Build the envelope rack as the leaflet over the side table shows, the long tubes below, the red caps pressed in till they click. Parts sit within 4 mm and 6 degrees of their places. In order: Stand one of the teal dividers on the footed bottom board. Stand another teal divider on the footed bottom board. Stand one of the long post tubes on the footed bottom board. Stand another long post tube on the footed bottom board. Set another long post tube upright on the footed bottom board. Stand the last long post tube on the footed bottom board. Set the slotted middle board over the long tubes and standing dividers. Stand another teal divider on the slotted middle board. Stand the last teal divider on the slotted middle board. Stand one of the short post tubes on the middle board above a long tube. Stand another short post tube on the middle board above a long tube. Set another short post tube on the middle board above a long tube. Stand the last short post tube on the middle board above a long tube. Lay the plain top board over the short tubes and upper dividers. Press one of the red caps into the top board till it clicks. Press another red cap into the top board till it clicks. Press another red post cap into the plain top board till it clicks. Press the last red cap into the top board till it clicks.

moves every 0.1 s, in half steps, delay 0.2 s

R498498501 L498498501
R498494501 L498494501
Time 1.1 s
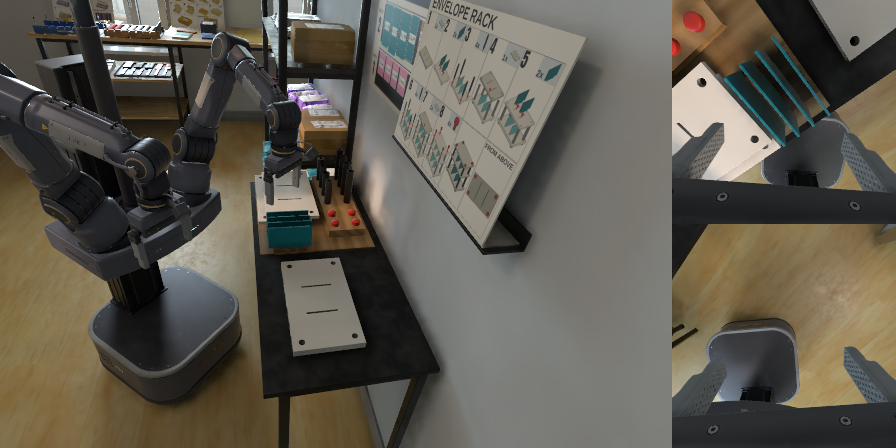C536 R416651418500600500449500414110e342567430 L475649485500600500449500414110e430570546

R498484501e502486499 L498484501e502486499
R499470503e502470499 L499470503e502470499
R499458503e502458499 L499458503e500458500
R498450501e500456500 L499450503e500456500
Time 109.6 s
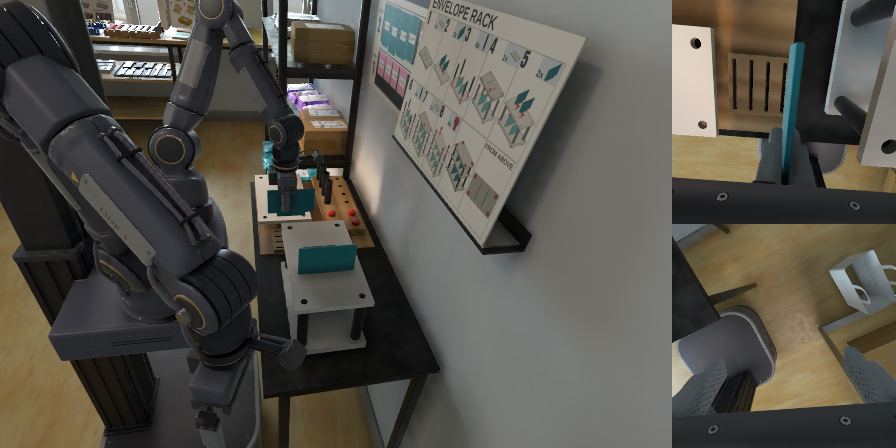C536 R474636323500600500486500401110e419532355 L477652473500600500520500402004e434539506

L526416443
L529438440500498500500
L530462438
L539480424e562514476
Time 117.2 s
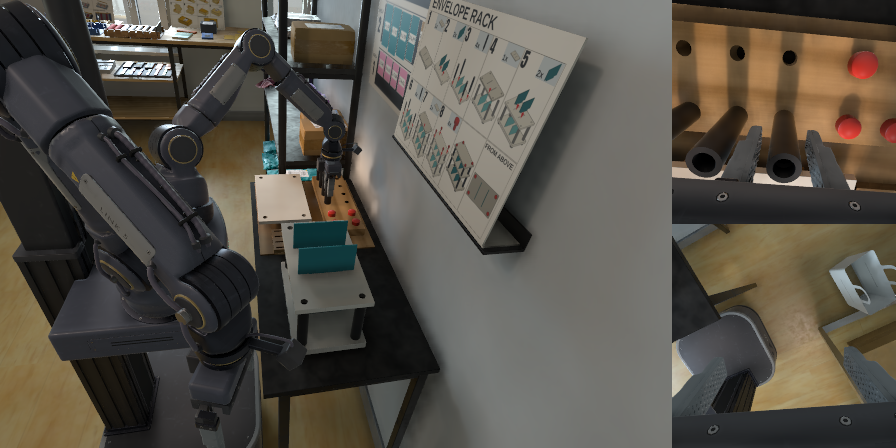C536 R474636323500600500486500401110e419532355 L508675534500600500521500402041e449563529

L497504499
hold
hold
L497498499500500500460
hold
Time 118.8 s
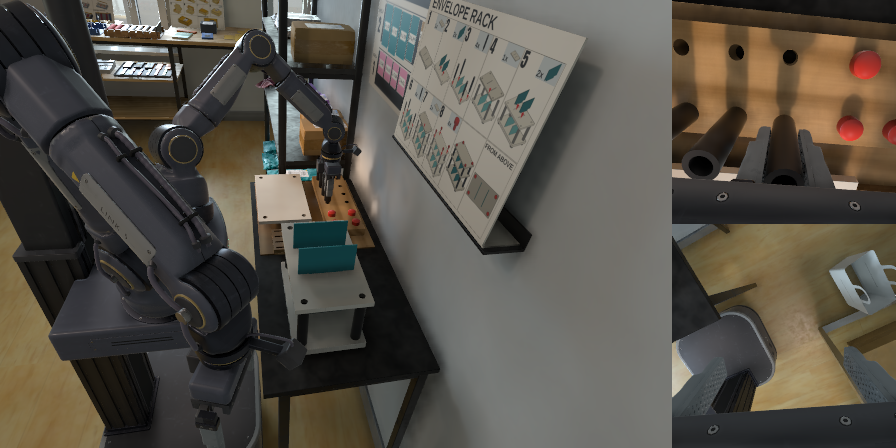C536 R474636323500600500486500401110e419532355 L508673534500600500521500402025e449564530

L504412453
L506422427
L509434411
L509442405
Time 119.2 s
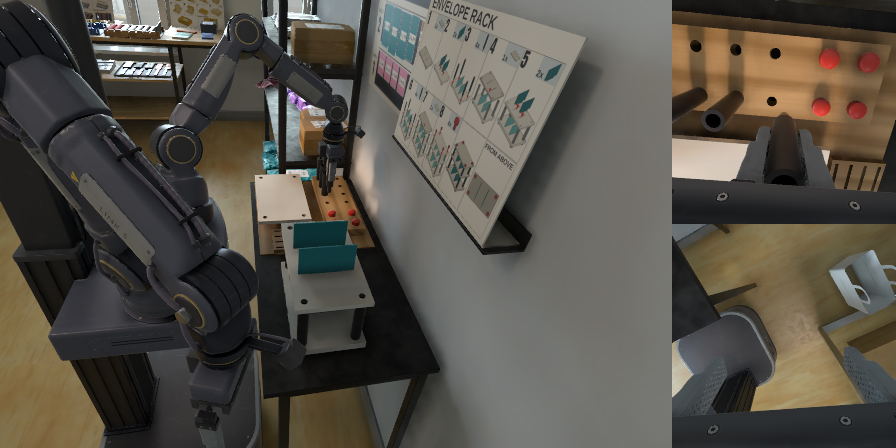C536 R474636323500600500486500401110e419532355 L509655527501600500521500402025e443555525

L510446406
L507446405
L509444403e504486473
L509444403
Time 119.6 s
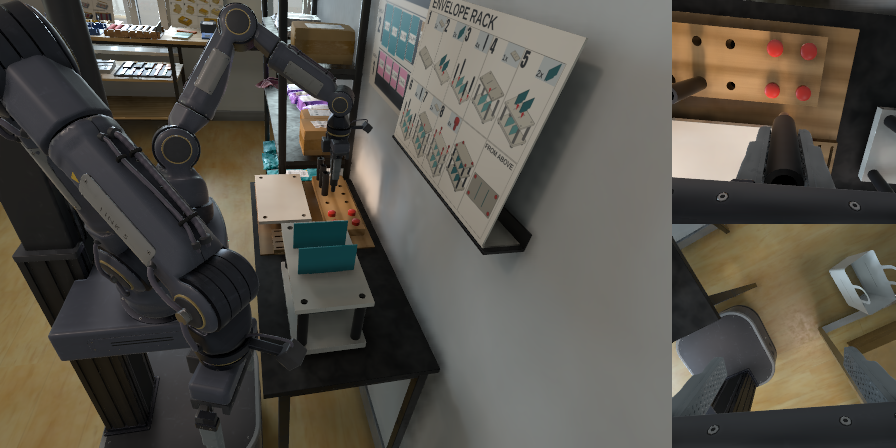C536 R474636323500600500486500401110e419532355 L511643507500600500521500402025e442548517

L510446406
L509446405
L510446406
L509444405
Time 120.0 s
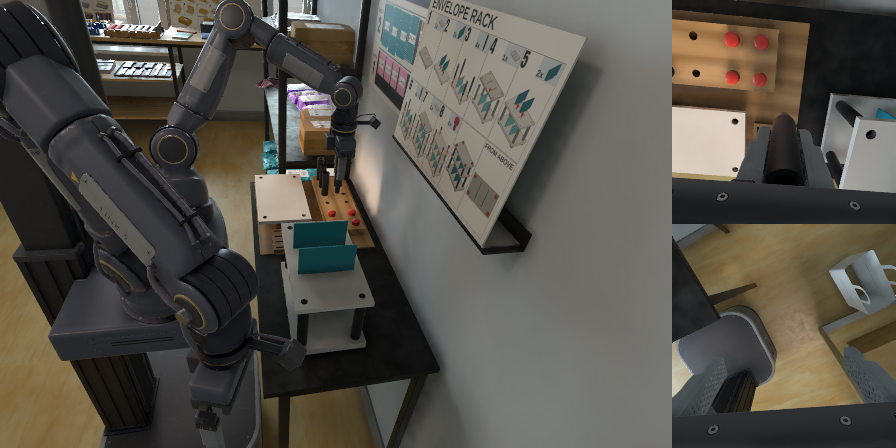C536 R474636323500600500486500401110e419532355 L514630484500600500521500402025e444544508

L509444405
L509444403
L508448407
L509448405
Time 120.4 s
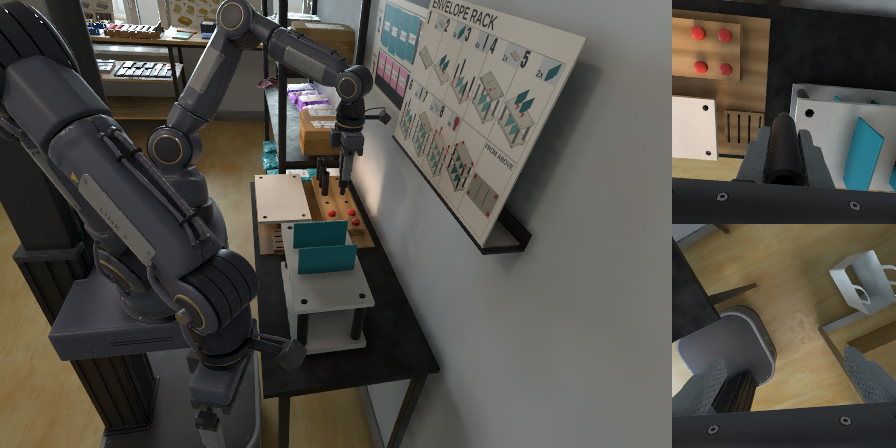C536 R474636323500600500486500401110e419532355 L516619466500600500521500402025e447543502

L510452400
L510462400
L509472396e539518439
L508484394e542522434
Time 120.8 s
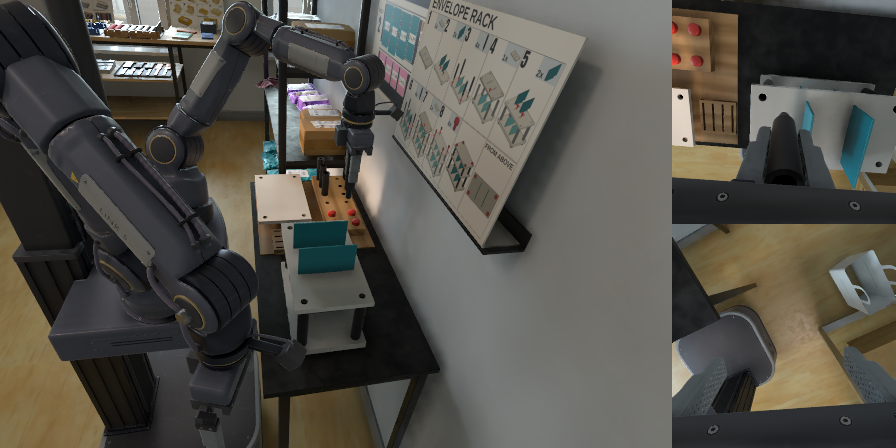C536 R474636323500600500486500401110e419532355 L518609445500600500521500402025e453544491

L509494392e539526424
L510500394e535530419
L511506396
L510522400
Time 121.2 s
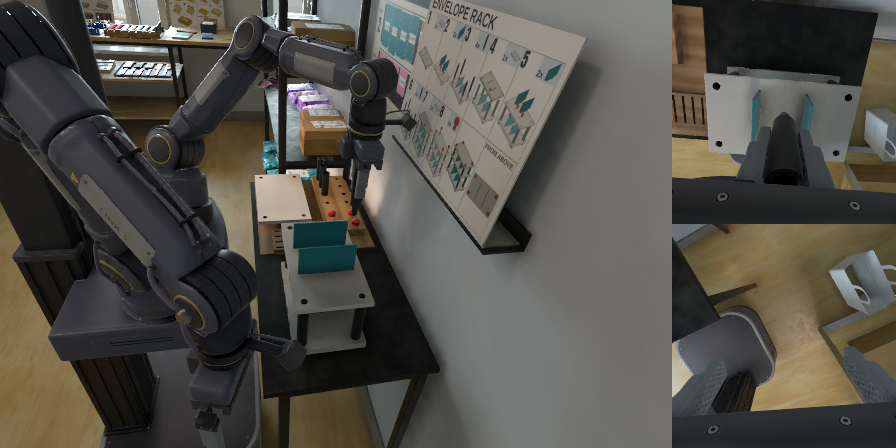C536 R474636323500600500486500401110e419532355 L520606422500600500521500402025e461548477

L507542405
L506556422
L506562439
L503556463
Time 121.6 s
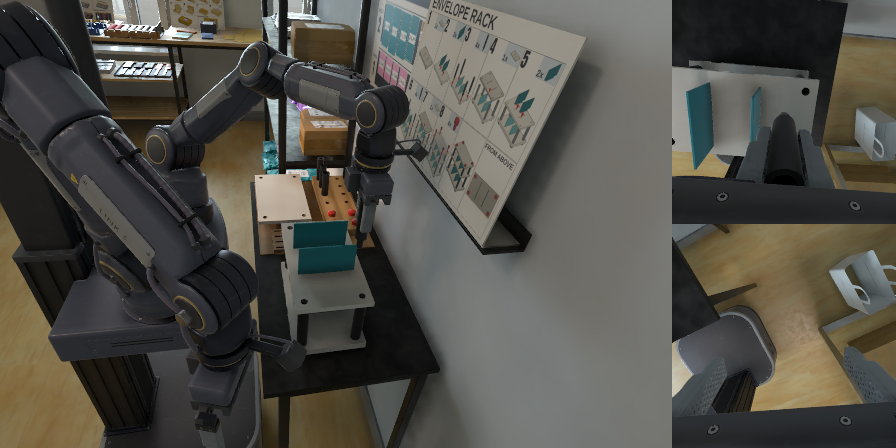C536 R474636322500600500486500401110e419532355 L523615398500600501521501402025e469559455

L500546481
L499526496
L499512503
hold
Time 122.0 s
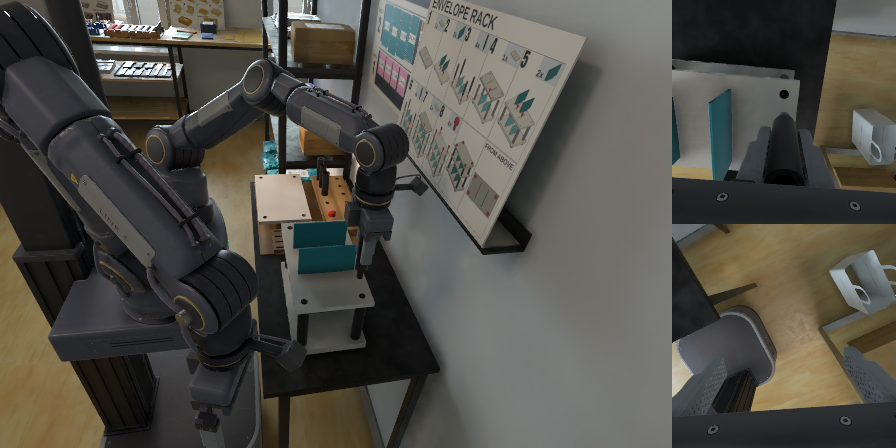C536 R474636323500600500486500401110e419532355 L524625393500600500521500402025e471563451

hold
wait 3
L496496501
hold
hold
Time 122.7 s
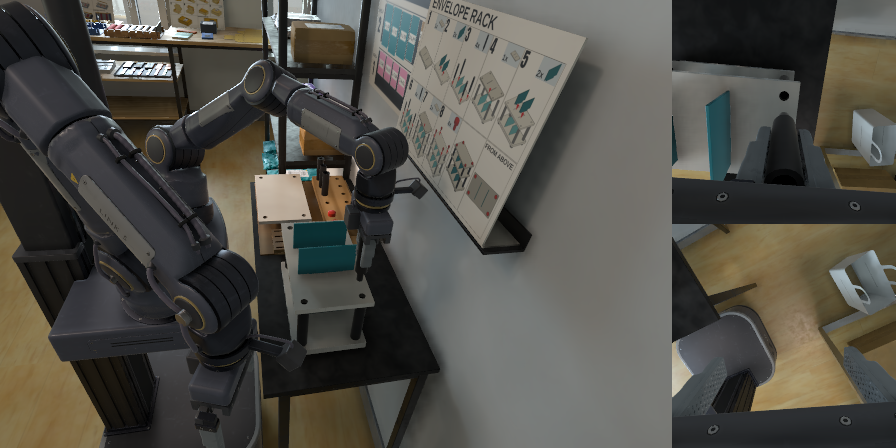C536 R474636323500600500486500401110e419532355 L524625393500600500521500402025e471563451

L497498503
hold
L499502503500500500506
L503516503
L510534505
L512546505
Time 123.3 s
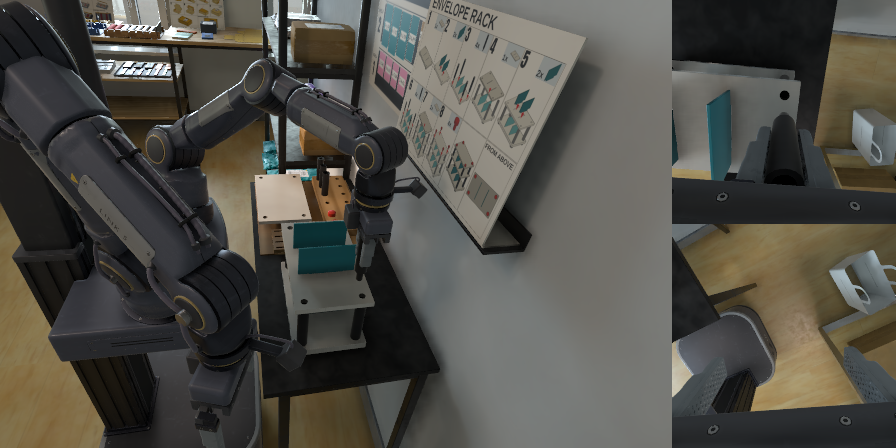C536 R474636323500600500486500401110e419532355 L524625393500600500521500402025e471563452

L510546505
L506538504
L501530504
L498526501
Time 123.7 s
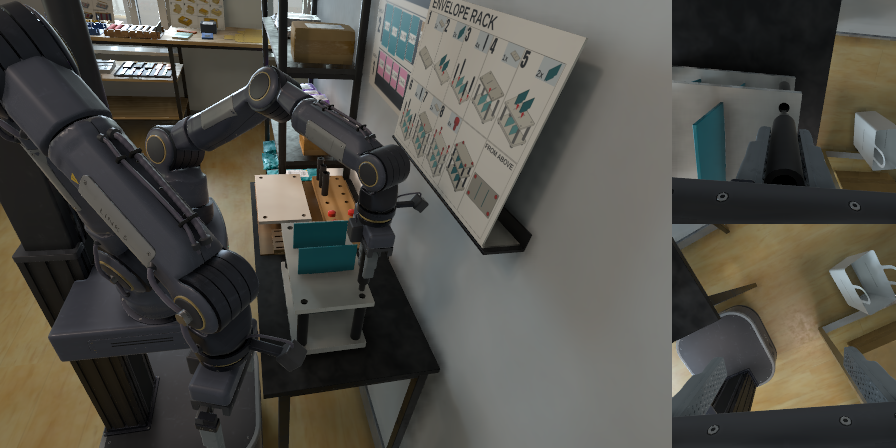C536 R475636323500600500486500401110e419532355 L526634394500600500521500402025e473567451

L498526501499500498506
L496528501e509512503
L496526501e511514503
L497516503
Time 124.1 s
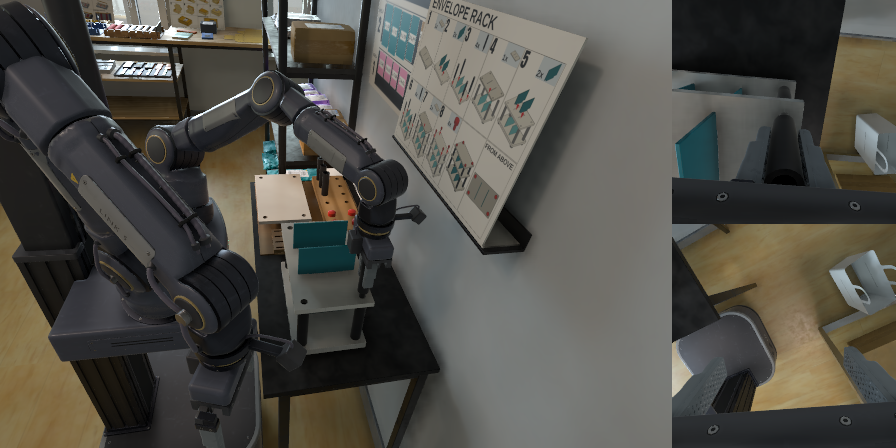C536 R474636323500600500486500401110e419532355 L527641394501600500521500402025e475568451

hold
hold
L498500501
hold
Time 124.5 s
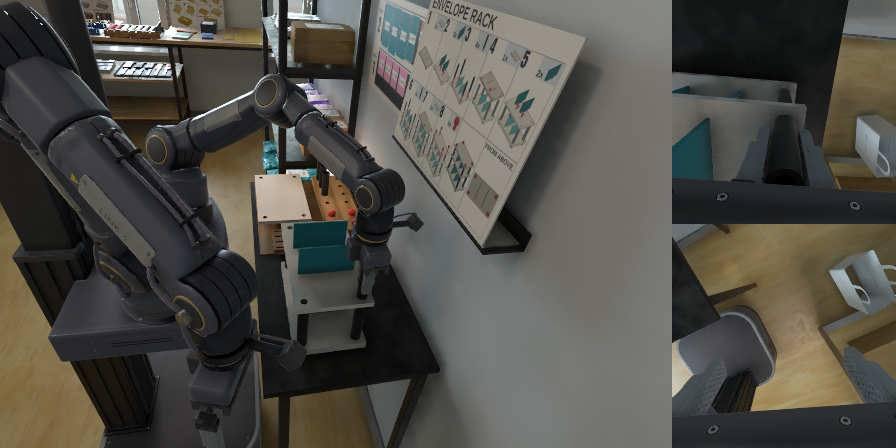C536 R474636323500600500486500401110e419532355 L527644394501600500521500402025e476570452

hold
L496500501500500500515
hold
hold
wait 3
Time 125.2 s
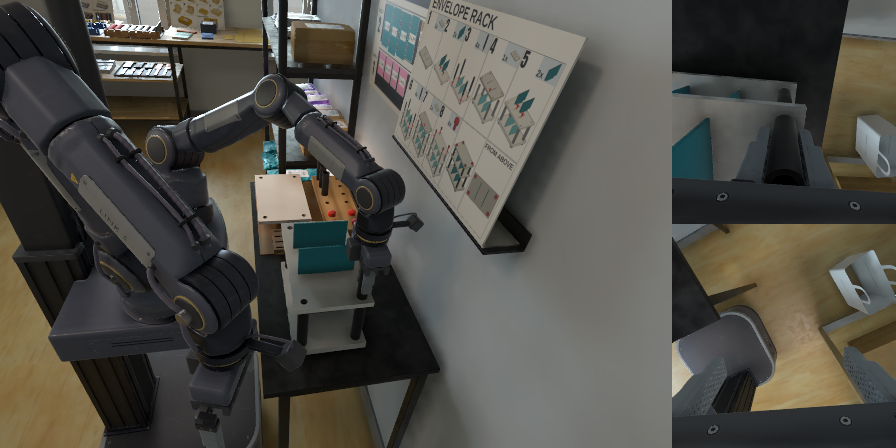C536 R474636323500600500486500401110e419532355 L527644394501600500521500402025e476570452

L499494503
L499476503
L498454501
L498426501
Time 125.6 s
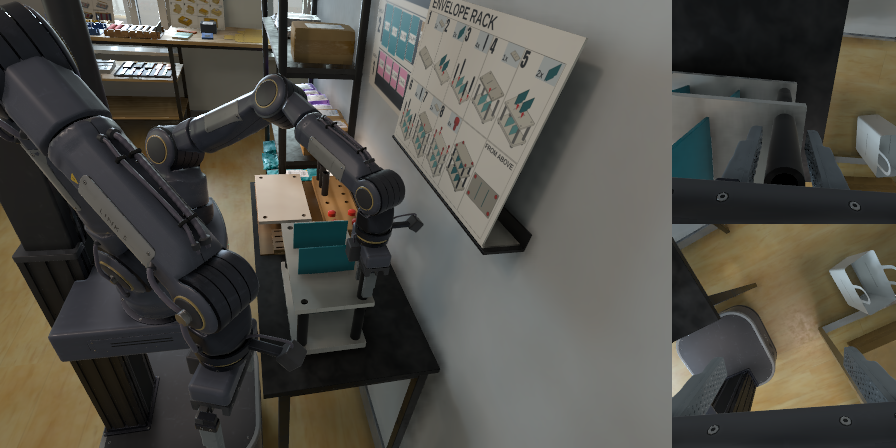C536 R474636323500600500486500401110e419532355 L527645394501600500521500402040e476570452

L497408503
L496408506
L495420510
L496450527
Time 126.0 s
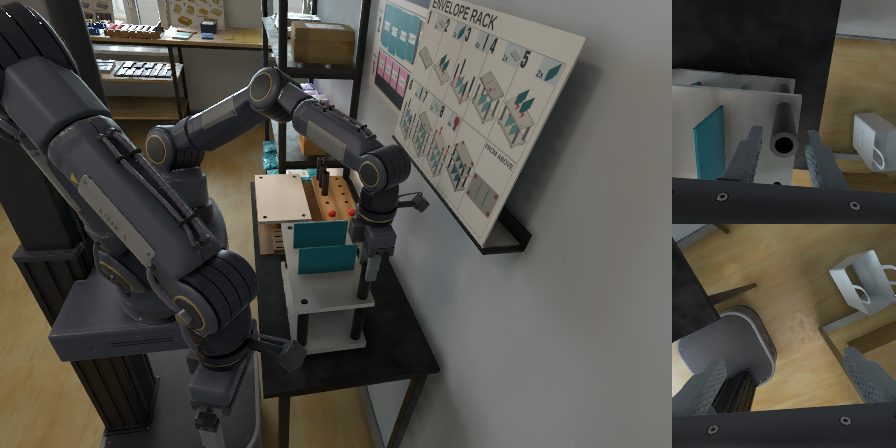C536 R474636323500600500486500401110e419532355 L527628394501600500521500402040e472565451

L493476544
L489500569
L485512591
L483516604e485466591
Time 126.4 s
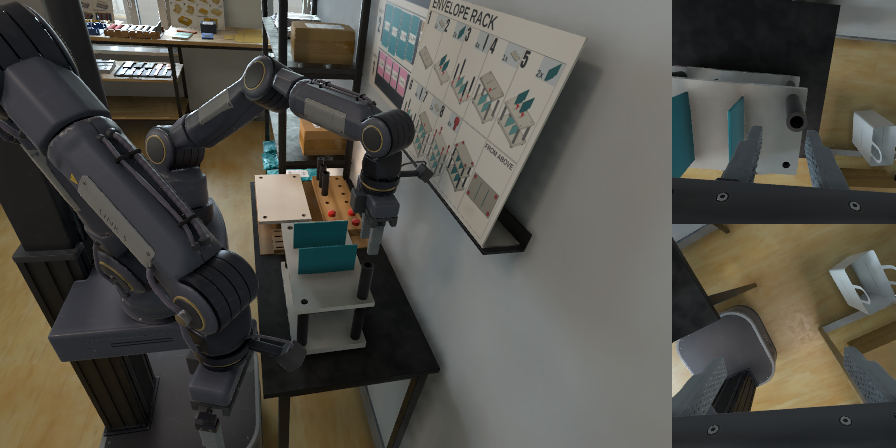C536 R474636322500600500486500401110e419532355 L526619399501600500521500402040e470561455

L481518611e481470592
L482516609
L481516611
L481518611
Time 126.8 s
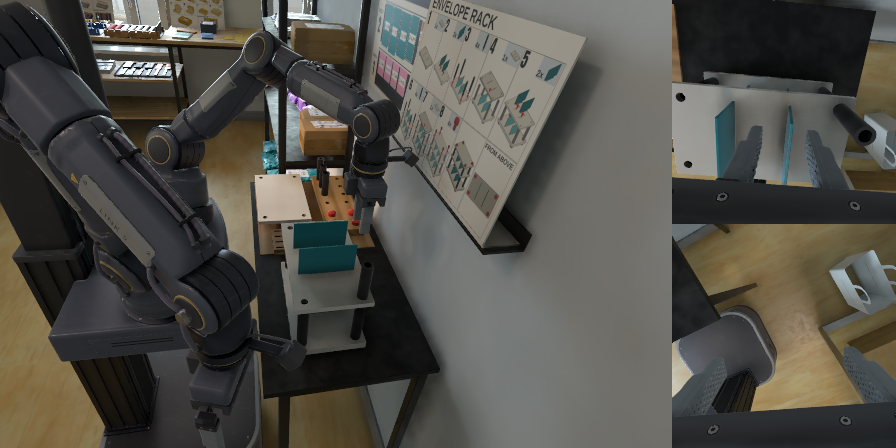C536 R474636323500600500486500401110e419532355 L523623423501600500521500402040e465552478

L482520609
L484520608
L484522612501500502500
L482524609
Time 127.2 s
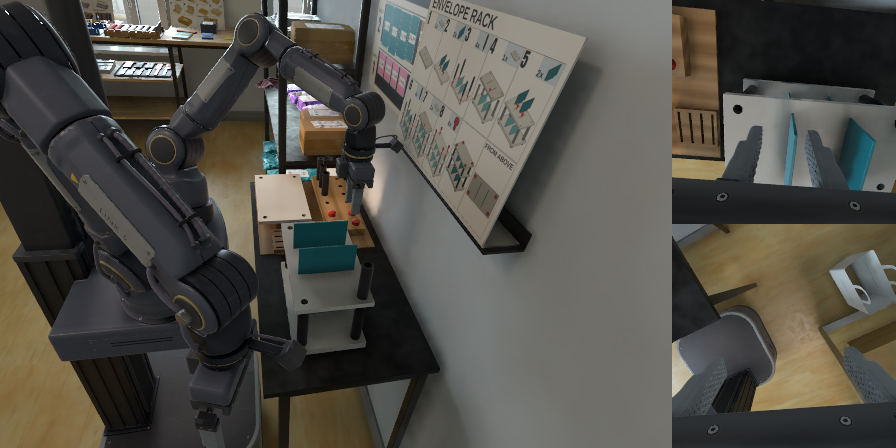C536 R474636323500600500486500401110e419532355 L520626443501600500520500402040e459548490

L482524607e469498554
L482526609e468500552
L484526606e469500546
L484526606
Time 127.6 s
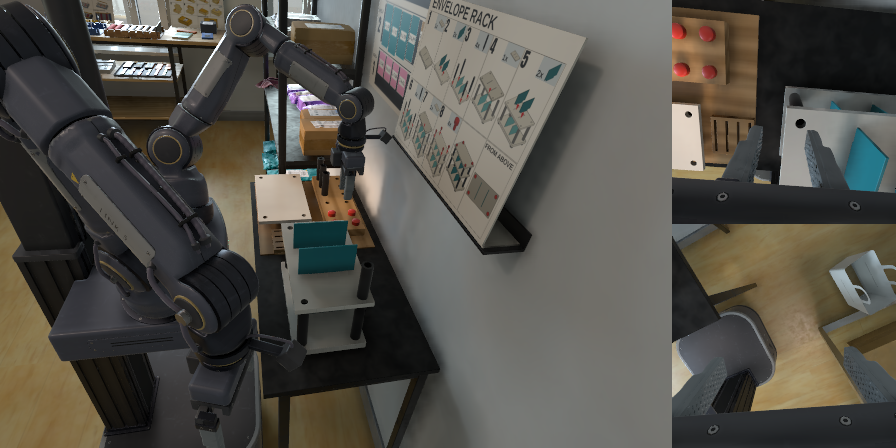C536 R474636323500600500486500401110e419532355 L516633470500600500520500402040e450547505

L482526607
L482526607
L484526608
L484528608
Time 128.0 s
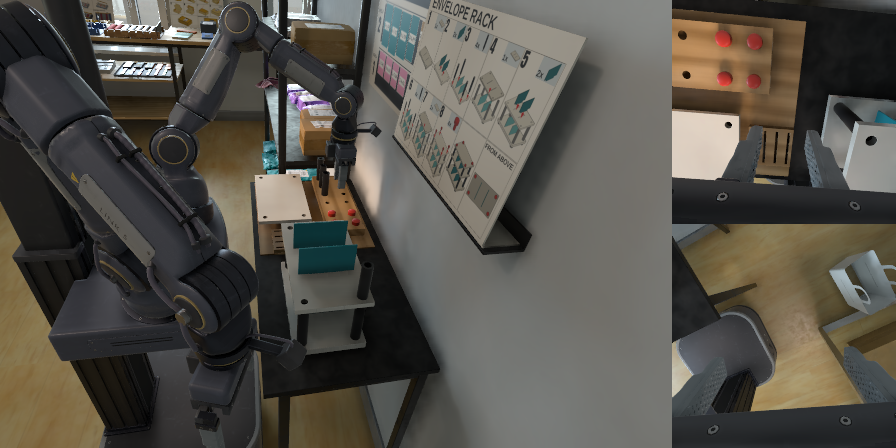C536 R474636323500600500486500401110e419532355 L513638490500600500520500402040e445547511

L482528609
L483526604
L482526609
L484526608
